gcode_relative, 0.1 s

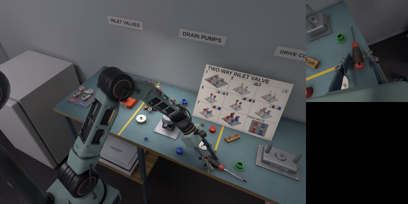R 414 -403 25, -10 -70 -71, -99 15 0, 52. Base. Camera -159 -410 868, 65 35 -68, 45 -89 -2

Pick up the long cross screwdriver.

G4 P0
